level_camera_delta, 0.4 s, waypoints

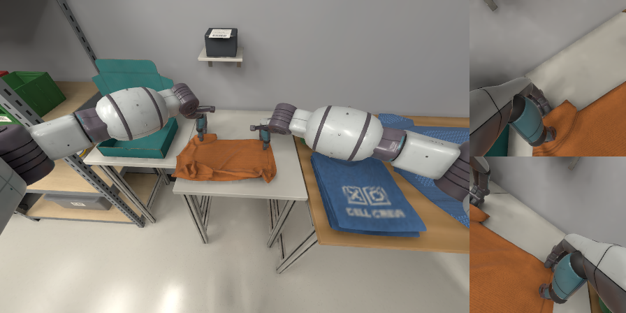R 138 561 596, 0 100 4, -1 -4 100, 38, tips 21 29 153, 30 88 155, 5 88 154. L -159 558 647, -1 99 -14, -1 -14 -99, 36, tips 21 -30 153, 29 -86 154, 6 -87 154. Base. Head 0 48. Camera 584, 0 74 67, 100 0 0

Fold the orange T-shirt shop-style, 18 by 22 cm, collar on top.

R500503500500500500480t501516497i500490498m500494499 L501504501500500500496t500496500i500501500m500502500 B500500500
